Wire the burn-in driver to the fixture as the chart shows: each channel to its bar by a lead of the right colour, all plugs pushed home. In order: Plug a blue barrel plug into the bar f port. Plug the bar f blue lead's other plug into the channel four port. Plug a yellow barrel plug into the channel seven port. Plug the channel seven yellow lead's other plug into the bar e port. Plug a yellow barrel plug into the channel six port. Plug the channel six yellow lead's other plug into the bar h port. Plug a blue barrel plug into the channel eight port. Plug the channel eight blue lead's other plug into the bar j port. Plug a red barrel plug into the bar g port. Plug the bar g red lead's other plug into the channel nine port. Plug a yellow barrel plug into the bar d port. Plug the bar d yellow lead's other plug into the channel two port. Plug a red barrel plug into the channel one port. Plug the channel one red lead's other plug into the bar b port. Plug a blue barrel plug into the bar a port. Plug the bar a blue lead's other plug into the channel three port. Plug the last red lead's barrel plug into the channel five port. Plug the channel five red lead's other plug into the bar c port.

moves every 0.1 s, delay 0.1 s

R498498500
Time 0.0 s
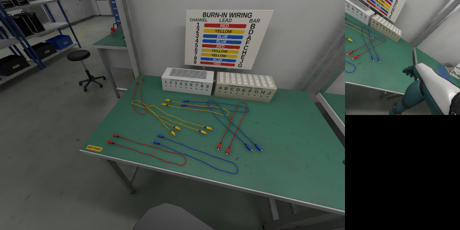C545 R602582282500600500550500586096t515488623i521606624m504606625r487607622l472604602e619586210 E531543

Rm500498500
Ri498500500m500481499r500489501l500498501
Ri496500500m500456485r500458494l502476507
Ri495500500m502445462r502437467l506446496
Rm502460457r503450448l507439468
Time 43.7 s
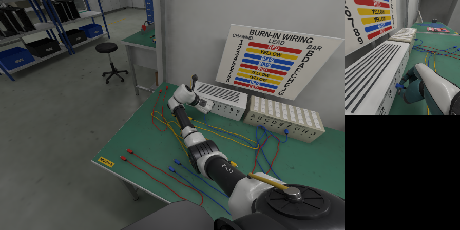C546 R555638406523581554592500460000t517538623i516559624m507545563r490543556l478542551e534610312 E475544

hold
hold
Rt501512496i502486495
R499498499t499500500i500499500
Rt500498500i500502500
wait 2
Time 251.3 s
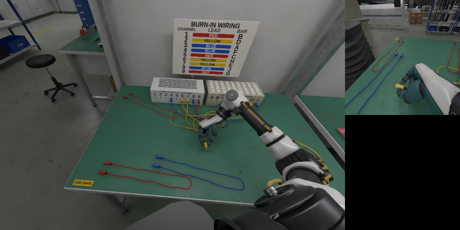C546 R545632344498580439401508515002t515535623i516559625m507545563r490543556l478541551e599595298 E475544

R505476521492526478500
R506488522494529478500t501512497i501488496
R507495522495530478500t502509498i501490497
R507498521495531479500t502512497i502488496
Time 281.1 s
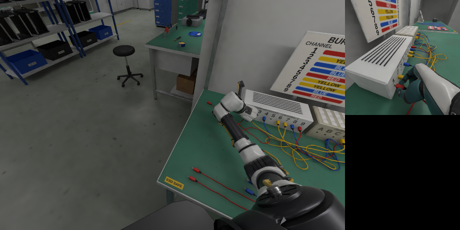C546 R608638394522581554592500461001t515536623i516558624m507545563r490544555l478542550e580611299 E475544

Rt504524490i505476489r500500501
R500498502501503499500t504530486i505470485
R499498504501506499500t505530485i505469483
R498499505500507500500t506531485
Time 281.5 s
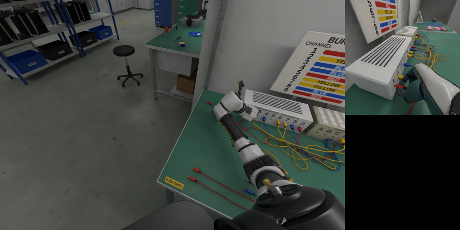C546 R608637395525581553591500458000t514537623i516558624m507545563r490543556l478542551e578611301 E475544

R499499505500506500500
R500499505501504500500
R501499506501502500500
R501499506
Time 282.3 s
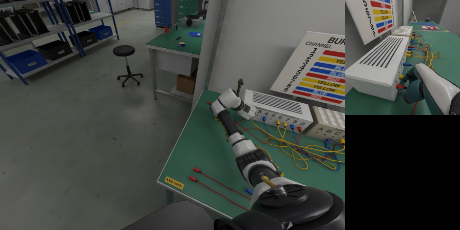C546 R609638397528581551588500452000t513537623i516558624m507545563r490543556l478542551e574610305 E475544

R500499499501494500500
R500498498500492500500
R500498497500493500500
R499498498500495500500
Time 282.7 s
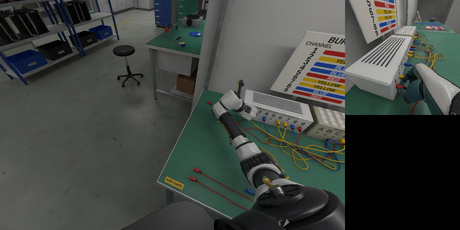C546 R609638395524581554591500459000t516537623i516558624m507545563r490543556l478542551e579611301 E475544

hold
Rt505526488i505475488m500500499r500500499
Rt503518493i503482493
Rt503513495i502487495
Rt502507498i501492498
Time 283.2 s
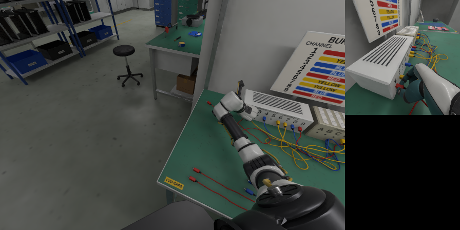C546 R608638395522581554592500461001t516536623i516558625m507545562r490543556l478542550e579611300 E475544

Rt500501500i500499500
Rt500499500i500501500m500500501
Rt500497500i500503500
Ri500502499
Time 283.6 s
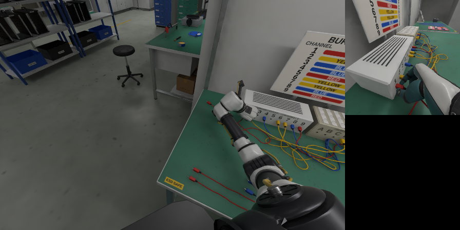C546 R608638395522581554592500461004t516534624i516560625m507545562r490543556l478542550e579611300 E475544

hold
Rt500498500m500499501r500499502l500499501
Rt500498500i500501501m500500502r500500504l501497503
Rt499498500m500497505r500499503l500499504
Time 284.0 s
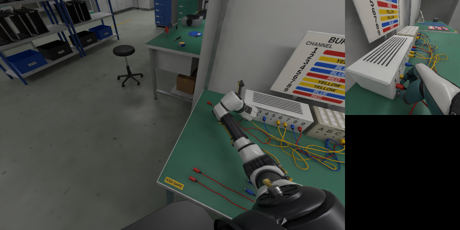C546 R608638395522581554592500461007t516532624i516562624m507545563r490543557l478541551e580611300 E475544

Ri499501501m500499507r500498506l501498504
Rm500500504r500499504l501499505
R499498498m499500502r500500503
Rm499500502r500500502l500501503
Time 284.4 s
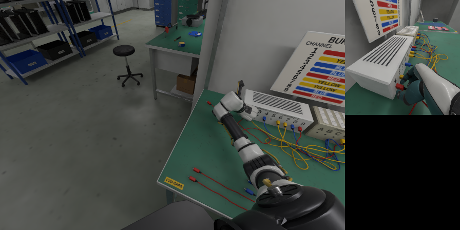C546 R608638395522581554592500461008t515530624i515564626m507544569r490541563l479539557e580611300 E475544

Rr500500502l500500502
Rm500500502
Rm500500502r500499501
Rm500500502r500499501
R500497499t500497501i500503500m500500502
R498492496500502500500m500501502
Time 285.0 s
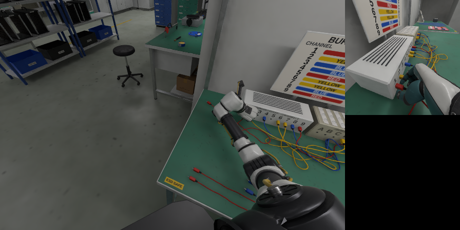C546 R608638395522581554592500461009t515530624i515564626m506543573r490540565l479539559e580611299 E475544

R496486493500504500500
R490477490500505502500
R483471490499503505500
R471471498499496508500
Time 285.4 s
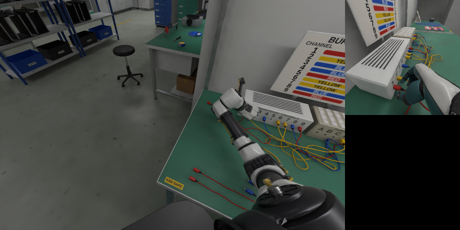C546 R605630392523582553590503457013t515528625i515567626m506544574r490540566l479539559e580610300 E475544

R461478510498487511500
R454488518499479511500
R453495521500476509500
R454499521502474506500
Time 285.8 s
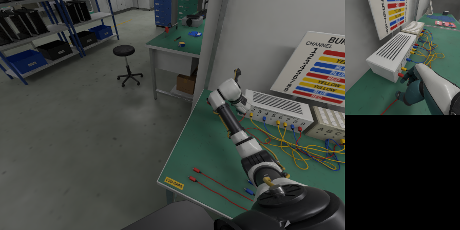C546 R585625399496584554597516483013t515528625i515567626m506544574r490540566l479539559e577610303 E475544

R454500521503473504500
R458504520504472502500
R462509521505471500500
R475512525506470496500
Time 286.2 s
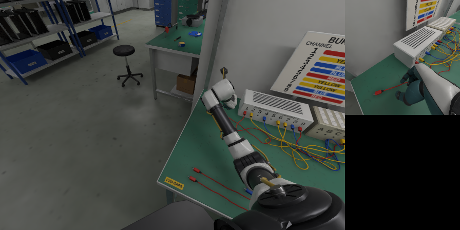C546 R570627406476582552597518516013t515528625i515567626m506544574r490540566l479539559e572613302 E475544

R490513528507471492500
R501512526507474490500
R505512520506479491500
R506509513504486493500
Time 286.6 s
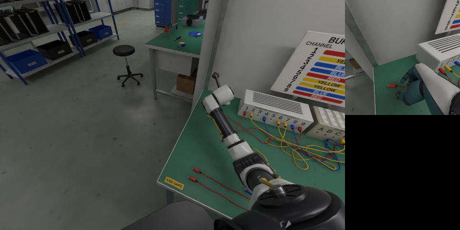C546 R567633417467581549586505550013t515528625i515567626m506544574r490540566l479539559e573612302 E475544

R505506507503491495500
R503502502502495497500
hold
hold
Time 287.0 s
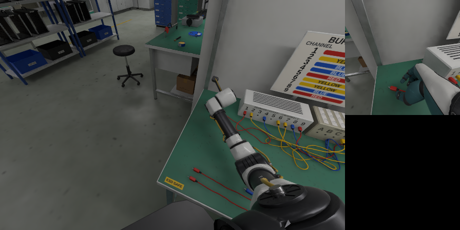C546 R569635419466581548582500558013t515528625i515567626m506544574r490540566l479539559e574612302 E475544

R500498499
hold
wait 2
R497503505500499500500t500499500i500501500
R495509511500498500500
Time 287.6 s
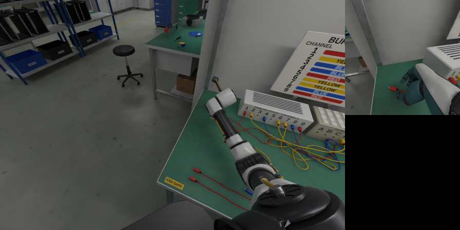C546 R569636420466581548581500558013t515527625i515567626m506544574r490540566l479539559e573612302 E475544

R494516515500496500500
R495519514501495500500
R496519511
R498516506
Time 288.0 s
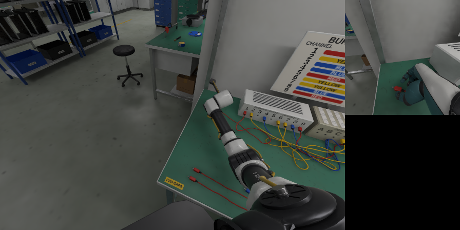C546 R567643425463581546578500562014t515527625i515567626m506544575r490540566l479539559e567612306 E475544

R499511502
R499508500500500500500
R499503499
hold
